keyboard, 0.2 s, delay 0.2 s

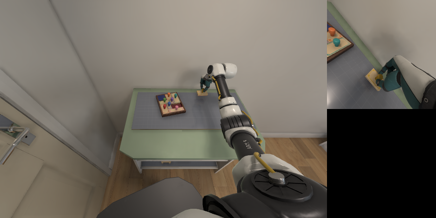R 280 533 643, 1 100 0, -35 0 94, 5, tips 15 32 124, 15 60 126, 6 44 67, -10 41 58, -21 39 53. Base. Camera 622, 2 76 65, 100 -2 0

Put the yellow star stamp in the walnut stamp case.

> a47 s25 q3 x5 middle 0 1 -1 ring 0 1 -1 little 0 0 -1
